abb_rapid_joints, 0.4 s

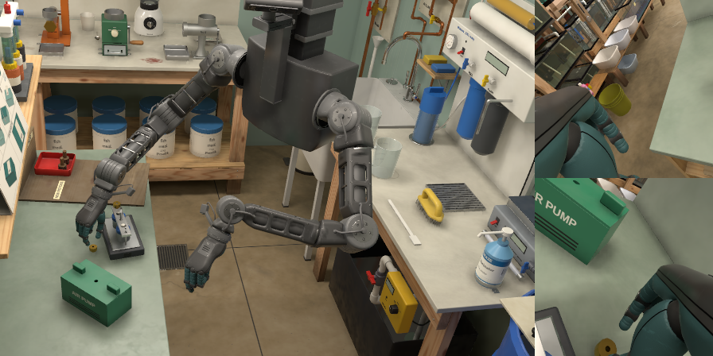R joints 16 36 -30 90 29 -51 15, 565 -266 51, 0 -1 -100, 98 21 0, 17, tips 15 24 124, 15 69 125, 6 44 74, -10 40 66. L joints 30 38 -43 109 18 -82 56, 554 201 188, 1 1 -100, -98 -18 -1, 16, tips 15 -25 124, 15 -69 126, 7 -43 74, -10 -40 66. Torso joints 632. Base. Camera 1422 1078 1342, -66 -52 -54, -68 73 12
T_ROB_R: MoveAbsJ [15.6,35.7,-30.1,89.6,29.1,-51.1,15.2], vmax, fine, tool0;
T_ROB_R: g_MoveTo 17.1;
T_ROB_R: Set_thumb [15.1,24.2,124.5];
T_ROB_R: Set_index [15.4,69.1,125.4];
T_ROB_R: Set_middle [6.3,43.6,73.8];
T_ROB_R: Set_ring [-10.0,40.2,65.9];
T_ROB_L: MoveAbsJ [29.7,38.5,-42.9,109.5,17.7,-81.7,55.6], vmax, fine, tool0;
T_ROB_L: g_MoveTo 15.6;
T_ROB_L: Set_thumb [14.6,-25.3,124.3];
T_ROB_L: Set_index [15.0,-68.6,125.6];
T_ROB_L: Set_middle [6.6,-43.2,73.9];
T_ROB_L: Set_ring [-9.7,-40.1,66.0];
Set_torso [631.5];
Set_base [0.0,0.0,0.0];

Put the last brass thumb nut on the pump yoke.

T_ROB_R: MoveAbsJ [15.1,33.7,-31.0,84.9,27.7,-47.1,14.6], vmax, fine, tool0;
T_ROB_R: g_MoveTo 18.4;
T_ROB_R: Set_thumb [14.4,24.0,124.5];
T_ROB_R: Set_index [15.4,69.9,125.4];
T_ROB_R: Set_middle [6.2,43.3,73.7];
T_ROB_R: Set_ring [-9.9,40.2,66.0];
T_ROB_L: g_MoveTo 15.4;
T_ROB_L: Set_thumb [14.6,-25.4,124.3];
T_ROB_L: Set_index [14.9,-68.9,125.6];
T_ROB_L: Set_middle [5.7,-43.0,74.0];
T_ROB_L: Set_ring [-9.8,-40.1,66.1];
Set_base [0.0,-0.1,0.0];
